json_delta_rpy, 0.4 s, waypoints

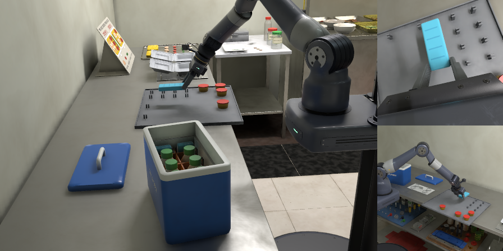R 493 -487 93, 55 -7 -83, -6 -100 4, 46. Base. Camera 541 1224 629, -3 -92 -39, -100 5 -4

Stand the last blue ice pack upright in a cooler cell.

{"arm": {"position": {"x": 0.6, "y": 101.4, "z": 103.5}, "rotation": {"roll": -6.4, "pitch": 6.7, "yaw": 12.8}, "grip": 0.39}, "base": {"forward": 0.0, "left": -0.1, "turn_left": 0.0}}
